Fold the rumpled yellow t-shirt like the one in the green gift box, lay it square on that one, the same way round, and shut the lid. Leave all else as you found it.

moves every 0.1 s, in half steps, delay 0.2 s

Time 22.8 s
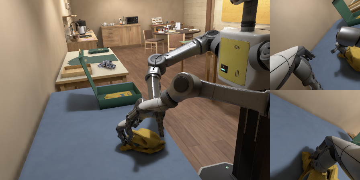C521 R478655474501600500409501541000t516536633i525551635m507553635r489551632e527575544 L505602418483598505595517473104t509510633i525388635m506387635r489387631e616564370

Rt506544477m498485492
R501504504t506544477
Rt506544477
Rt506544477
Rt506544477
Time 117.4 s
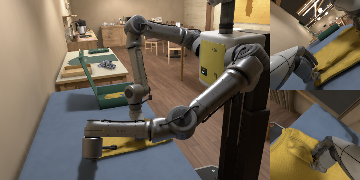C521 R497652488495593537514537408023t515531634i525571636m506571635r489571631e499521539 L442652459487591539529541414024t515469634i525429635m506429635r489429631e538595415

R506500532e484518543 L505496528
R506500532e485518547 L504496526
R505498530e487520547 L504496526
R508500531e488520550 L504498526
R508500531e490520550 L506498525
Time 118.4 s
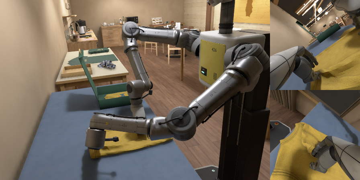C521 R500652505495593537514537408023t515531634i525571636m506571635r489571631e492531568 L443652473487591539529541413024t515469634i525429635m506429635r489429631e538598417

R509498529 L507496521
R505498530 L509496520
R505498530 L509496520
R501494529 L511494518
R496490526e503494522 L513488517
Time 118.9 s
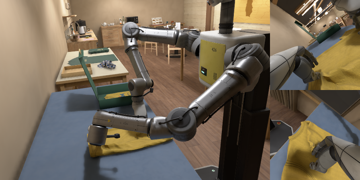C521 R501652513495593537514537408023t515531634i525571636m506571635r489571631e493531577 L444652478487591539529541413024t515469634i525429635m506429635r489429631e539599417

R493484520e504494526 L512484514
R492480516e506486515 L511482512
R491476513e506484515 L511480512
R490474511e505488521 L510476508
R490474511e505486513 L510476506
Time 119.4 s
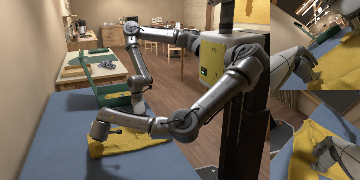C521 R499648518495593537514537408023t515531634i525571636m506571635r489571631e494528584 L447649482487591538529541413024t515469634i525429635m506429635r489429631e540599414

R490474509e507476502 L510478506
R491474504e507472494 L510478506
R491474504 L511476503
R489476505 L509478504
R490478502e503490503 L509482504
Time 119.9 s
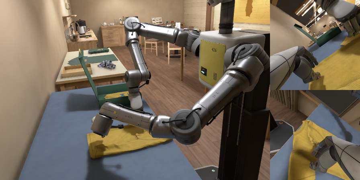C521 R495641520495593537514537408023t515531634i525571636m506571635r489571631e496522587 L449643484487591538529541413024t515469634i525429635m506429635r489429631e541598411

R494484501e501500506 L507484502
R496488501e500506508 L504488501
hold
hold
hold
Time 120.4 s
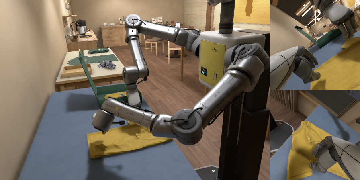C521 R493637520495593537514537408023t515531634i525571636m506571635r489571631e497521589 L450640484487591539529541413024t515469634i525429635m506429635r489429631e542597409

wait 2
R502498500 L502498500
R501498498
hold
L504498499
hold
Lt500502500i500499500m500498500r500498500
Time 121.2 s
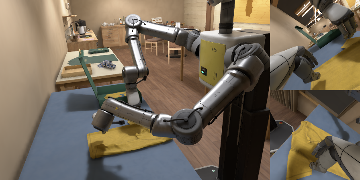C521 R493637520495593537514537408023t515531634i525571636m506571635r489571631e497521589 L450640484487591539529541413024t515469634i525429635m506429635r489429631e542597409

R495496505t500498500i500502500m500502500r500502500 L509496494498498500500t499504500i500496500m500496500r500496500
R486494512498502500500 L517496485498498499500
R475492516494504501500 L529494476496498499500
R465490523492506500500 L538490470495498497500
R451486529492508500500 L549488463493498498500e529486450
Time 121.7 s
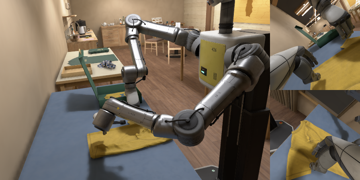C521 R489636522495593535513536407027t515529634i525573636m506573635r489573631e498521592 L453639481487592537531539413031t515473634i525425635m506426635r489425631e545597405

R442484531490510500500 L556488461491496496500
R435484529488512501500 L561488464491496496500
R433486527487514499500 L563488470490496494500
R431486519485514500500 L563488480488496495500
R431488513486512501500e499530519 L563490488488496495500
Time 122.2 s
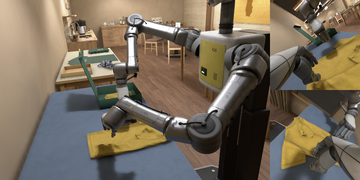C521 R473633529499597525503525403027t515529634i525573636m506573635r489573631e501522602 L468636471489595528535530411032t515473634i525425635m506425635r489425631e555593390

R429492505486512501500e494534508 L563492497488496495500
R429494495486512501500e490542502 L563494505488496495500
R432498484488506501500e482550486 L561496520491496496500
R435500473490500500500 L556498533493498496500
R439502464492496502500 L552500545493500496500
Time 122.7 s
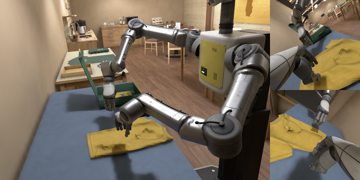C521 R455631530501599513494513401027t515529634i525573636m506573635r489573631e500532605 L483635470491598518540520410032t515473634i525425635m506425635r489425631e563590382

R443504461494496501500 L550500553493502496500
R446506458494498501500 L546498561495502497500
R450506457492498502500e480544443 L541498564495500497500
R454506458492496502500 L535500567495500497500
R459506459493496504500 L530498569493500498500
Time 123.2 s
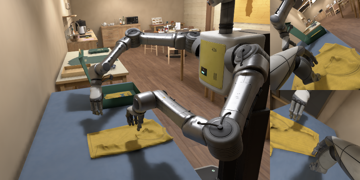C521 R437633518501600506497506400027t515529634i525573636m506573635r489573631e494545594 L497635485495599511541512409032t515473634i525425635m506425635r489425631e561595386

R470508462494496501500 L518498572493502498500
R478508470494496501500 L506498573493502498500
R485508475 L498500575495502497500
R492508477499496502500 L492502574496504499500
R497510480 L487506573498506499500
